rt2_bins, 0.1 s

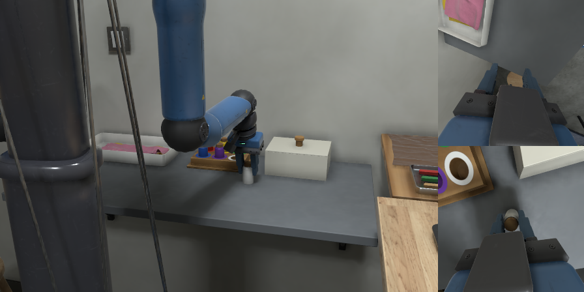R 426 -331 844, 25 -7 -97, -26 -97 0, 31. L 451 272 953, 20 -3 -98, -98 -1 -20, 56. Base. Camera -855 -387 1360, 94 11 -33, 11 -99 -1

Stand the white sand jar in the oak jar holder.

0 128 128 132 128 128 128 199 128 128 128 128 128 128 103 128 128 128
